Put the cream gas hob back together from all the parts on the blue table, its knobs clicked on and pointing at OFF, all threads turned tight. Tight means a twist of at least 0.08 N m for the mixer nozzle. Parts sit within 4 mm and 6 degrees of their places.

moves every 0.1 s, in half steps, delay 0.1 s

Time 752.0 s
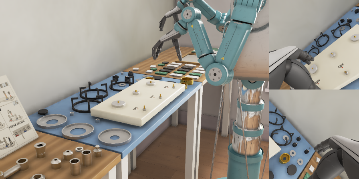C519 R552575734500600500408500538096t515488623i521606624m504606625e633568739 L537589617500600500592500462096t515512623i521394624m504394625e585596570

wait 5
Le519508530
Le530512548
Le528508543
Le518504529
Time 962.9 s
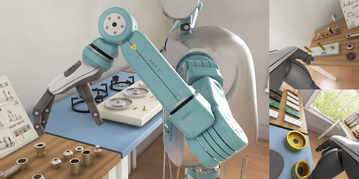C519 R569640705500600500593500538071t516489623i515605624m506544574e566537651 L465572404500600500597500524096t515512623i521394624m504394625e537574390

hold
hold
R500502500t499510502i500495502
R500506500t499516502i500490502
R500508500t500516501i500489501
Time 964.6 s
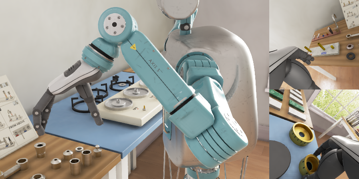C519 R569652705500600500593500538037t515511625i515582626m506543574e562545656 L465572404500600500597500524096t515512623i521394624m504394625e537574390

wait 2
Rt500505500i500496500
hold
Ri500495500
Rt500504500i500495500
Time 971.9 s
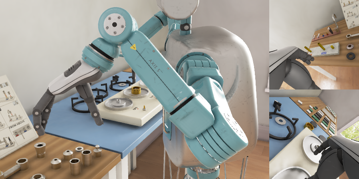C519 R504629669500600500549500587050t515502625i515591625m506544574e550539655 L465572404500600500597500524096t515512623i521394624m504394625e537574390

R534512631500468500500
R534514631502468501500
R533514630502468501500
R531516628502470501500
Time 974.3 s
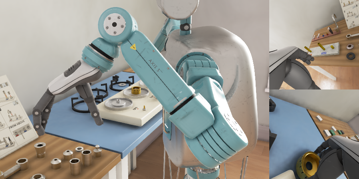C519 R520652733500600500496500600050t515502625i515591625m506544574e548557660 L465572404500600500597500524096t515512623i521394624m504394625e537574390

hold
Rt500502500i500498500
R502500501t500504500i500495500
Rt500504500
Rt500504500i500495500
Rt500504500i500495500
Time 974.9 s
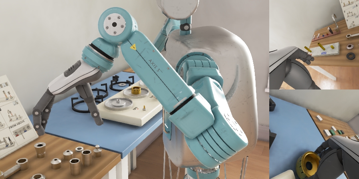C519 R521652734500600500496500600045t515505625i515587625m506544574e548557660 L465572404500600500597500524096t515512623i521394624m504394625e537574390

Rt500504500i500495500
Rt500504500i499500500
Rt500501500i500498500
Rt501506500i501492500m500500498
Rt501511499i501487499m500500497
Rt501512499i501487499m500500497
Rt501514499i501486499m500500497
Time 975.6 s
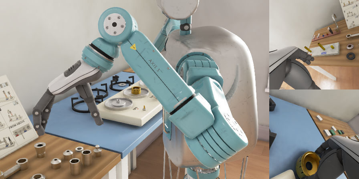C519 R521652734500600500496500600039t515509624i515582625m506544571e548557660 L465572404500600500597500524096t515512623i521394624m504394625e537574390

Rt500514499m500500497
Rm500500497
Rm500500497
hold
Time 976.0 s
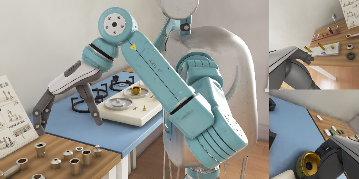C519 R521652734500600500496500600039t515509624i515582626m506544568e548557660 L465572404500600500597500524096t515512623i521394624m504394625e537574390

R500498500t501514499m500500497
R500494500
R500488500m500500497
R498472496
R499452489500502500500
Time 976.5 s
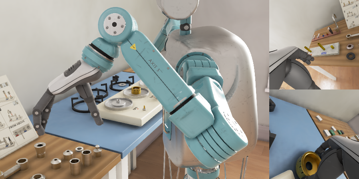C519 R521651734500600500496500600039t515509624i515582626m506544564e548556660 L465572404500600500597500524096t515512623i521394624m504394625e537574390

R500432473500504500500
R503422454500506500500
R501430429500508500500
R502446406500510500500
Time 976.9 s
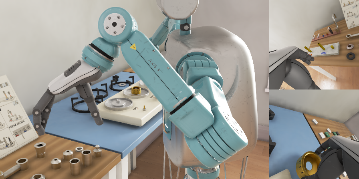C519 R521639728500600500499500600039t515509624i515582626m506544563e553544657 L465572404500600500597500524096t515512623i521394624m504394625e537574390

R502460388498512499500e539434462
R500468381498514499500
R499484388499512502500
R500500402499510502500
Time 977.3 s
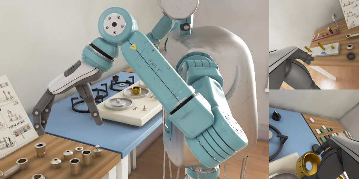C519 R521629707500600501507499600039t515509624i515582626m506544563e560530649 L465572404500600500597500524096t515512623i521394624m504394625e537574390

R501512426497508500500
R501516448498506499500
R501512472498504499500
hold
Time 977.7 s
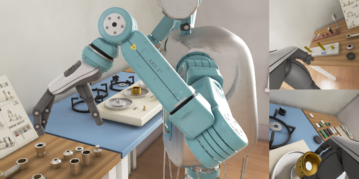C519 R521630691500600501513499599039t515509624i515582626m506544563e563528647 L465572404500600500597500524096t515512623i521394624m504394625e537574390

R500500497
hold
hold
R500508500
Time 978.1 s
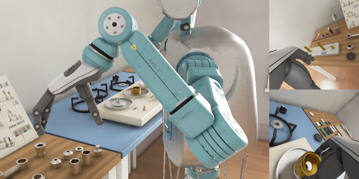C519 R521631689500600500514500599039t515509624i515582626m506544563e563528648 L465572404500600500597500524096t515512623i521394624m504394625e537574390

R500518500
R500522500
R500520500
R500518500
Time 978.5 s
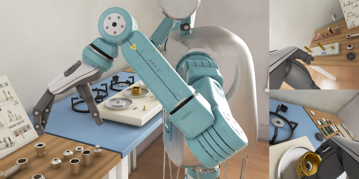C519 R521635689500600500514500599039t515509624i515582626m506544563e562531650 L465572404500600500597500524096t515512623i521394624m504394625e537574390

R500516500
R500512500
R500510500
hold
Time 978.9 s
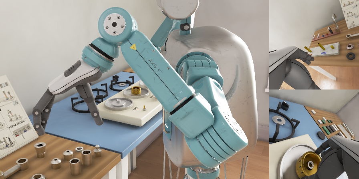C519 R521638689500600500514500599039t515509624i515582626m506544563e561533651 L465572404500600500597500524096t515512623i521394624m504394625e537574390

hold
hold
R500500500t501510500i500489499m500501500
Rt500503500i500496500
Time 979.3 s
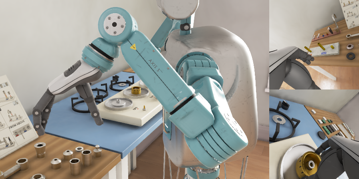C519 R521639689500600500514500599039t515509624i515583626m506544563e561534651 L465572404500600500597500524096t515512623i521394624m504394625e537574390

R500498500t500499500i500501500m500499500
Rt500499500m500499500
Rt500499500i500502500
Rt500498500i500502500
Rt500495500i500506500m500500502
Rt500490500i500511500m500500506
Rt500489500i500512500m500499507
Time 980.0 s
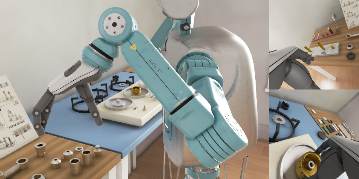C519 R521638689500600500514500599045t515506624i515587626m506544563e561534651 L465572404500600500597500524096t515512623i521394624m504394625e537574390

Rm500500506
Rt500497500m500500505
Rm500501504
hold
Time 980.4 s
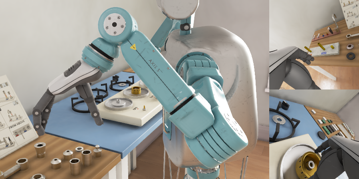C519 R521638689500600500514500599061t515495624i515599626m506543571e561534651 L465572404500600500597500524096t515512623i521394624m504394625e537574390

R500498500
hold
R500492500
R500488500
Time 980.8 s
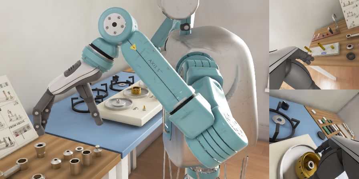C519 R521638689500600500514500599062t515495624i515599626m506544574e561533651 L465572404500600500597500524096t515512623i521394624m504394625e537574390

R500480500
R504474501
R519468514500506500500
R539468526500514500500
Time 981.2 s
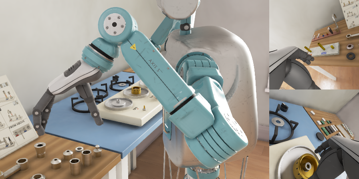C519 R521634689500600500514500599062t515495624i515599626m506544574e562530649 L465572404500600500597500524096t515512623i521394624m504394625e537574390

R558474540500520500500
R573484550500526500500
R589500562500532500500
R600516568500534500500
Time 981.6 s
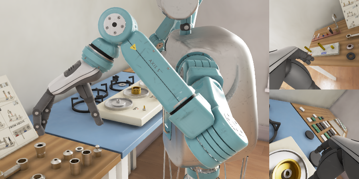C519 R532629697500600500527500596062t515495624i515599626m506544574e565526645 L465572404500600500597500524096t515512623i521394624m504394625e537574390

R603526571500536500500
R604528572500536500500
R603530571501536498500
R600534568501536498500
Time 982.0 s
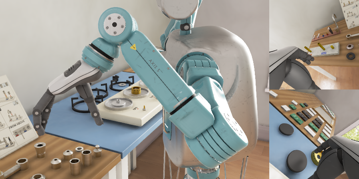C519 R556634714499600499554501584062t515495624i515599626m506544574e565533650 L465572404500600500597500524096t515512623i521394624m504394625e537574390

R588536561501532498500
R574534552501526498500
R556528539501520498500
R540520527500514500500
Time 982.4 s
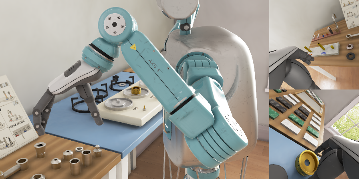C519 R574641726500600500571500571062t515495624i515599626m506544574e564545655 L465572404500600500597500524096t515512623i521394624m504394625e537574390

R521512516500508500500
hold
hold
hold
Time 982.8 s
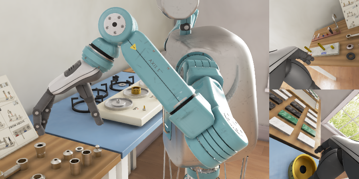C519 R578643728499600500574501567062t515495624i515599626m506544574e564548656 L465572404500600500597500524096t515512623i521394624m504394625e537574390

R501516498501500498500
R501530498
R500534497500500497500
R498528499
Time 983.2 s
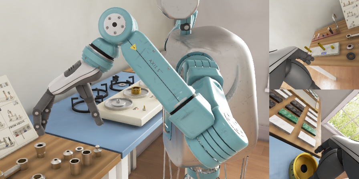C519 R578646728500600500574500567062t515495624i515599626m506544574e562550657 L465572404500600500597500524096t515512623i521394624m504394625e537574390

R500522500
R500516500
hold
R500502500
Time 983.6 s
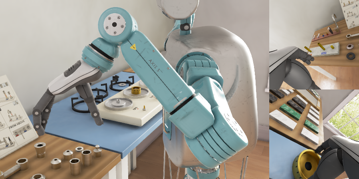C519 R578652728501600500574499567062t515495624i515599626m506544574e560554658 L465572404500600500597500524096t515512623i521394624m504394625e537574390

hold
hold
R500500503t500505500i500496500
hold
Ri500496500
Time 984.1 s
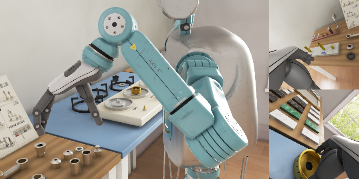C519 R578652728501600500574499567056t515499625i515595626m506544574e560554658 L465572404500600500597500524096t515512623i521394624m504394625e537574390

Rt500504500i500497500
Rt500504500i500497500
Rt500501500i500497500
Rt500498500i500497500
R502498501t500504500
R500494500t500510501i500492501m500500497
R497490500500498500500t501515501i501488501
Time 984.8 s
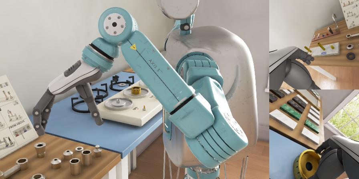C519 R578651728501600500574499567051t515501625i515591626m506544574e560554658 L465572404500600500597500524096t515512623i521394624m504394625e537574390

R486480504500490500500m500500497
R472470508502480501500t500512500i500487500m500500497
R455458512500468500500i500487500m500500497
R440454514500458500500m500500497
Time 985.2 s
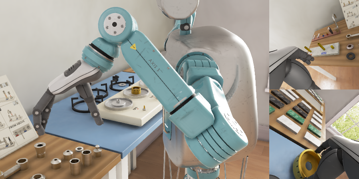C519 R573646730501600500564499577049t515503625i515590626m506544569e562549657 L465572404500600500597500524096t515512623i521394624m504394625e537574390

R423462515500446500500m500500497
R410474515500436500500
R403478514500428500500t501513500m500500497
R401478510500426503500
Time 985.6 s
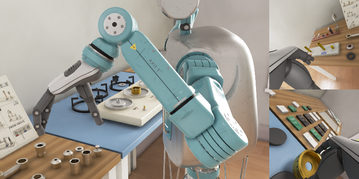C519 R557640733501600500531499595049t515503625i515590626m506544566e563545655 L465572404500600500597500524096t515512623i521394624m504394625e537574390

R402476500500426503500
R404478491500424500500m500501498
R406478479500424500500
R410478469500424500500
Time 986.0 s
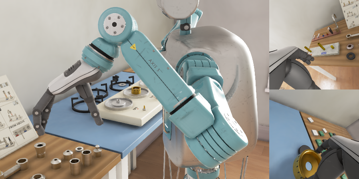C519 R534635732501600501471499596050t515503625i515590626m506545563e570548654 L465572404500600500597500524096t515512623i521394624m504394625e537574390

R413476456500424500500
R417478446500424500500
R423478433500424500500
R428480421499426502500
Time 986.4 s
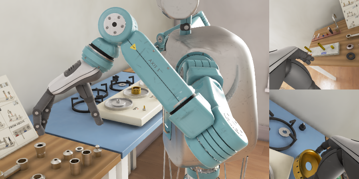C519 R519631723500600501431499572050t515503625i515590626m506545563e576555653 L465572404500600500597500524096t515512623i521394624m504394625e537574390

R434480411500428500500
R438480404500432500500
R443484395500434500500
R448490389498436499500
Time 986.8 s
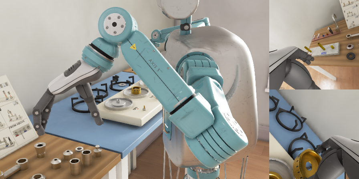C519 R505627704499600501404499529050t515503625i515590626m506545563e580562652 L465572404500600500597500524096t515512623i521394624m504394625e537574390

R453492387498438499500
R457494382498440499500
R459496379498442499500
R462498376500444500500
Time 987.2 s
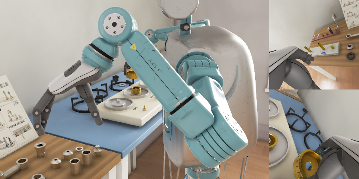C519 R494626676500600501402500480050t515503625i515590626m506545563e580564652 L465572404500600500597500524096t515512623i521394624m504394625e537574390

R463498375499446502500
R467498373497448500500
R467500373498450499500
R470506373498450499500e456508520
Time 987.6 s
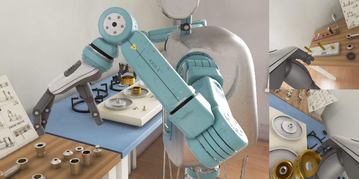C519 R487625650499600500417500445050t515503625i515590626m506545563e575564655 L465572404500600500597500524096t515512623i521394624m504394625e537574390

R472510374498450499500t499512500e446510522
R472512377500452500500e438508523
R475516388499458502500e430506519
R479516402499464502500e436510516
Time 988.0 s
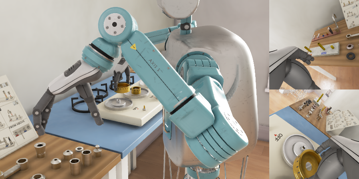C519 R482628627499600500437500422050t514503625i515590626m506545563e565565658 L465572404500600500597500524096t515512623i521394624m504394625e537574390

R485512426498472499500
R489508448500480500500
R495504472
R498502490499496502500
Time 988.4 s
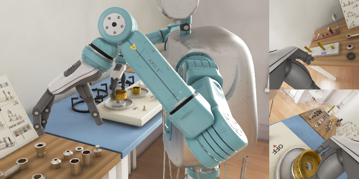C519 R479631613500600500453500412050t514503625i515590626m506545563e553567661 L465572404500600500597500524096t515512623i521394624m504394625e537574390

hold
hold
hold
R500508500500502497500
R500518500t501513500
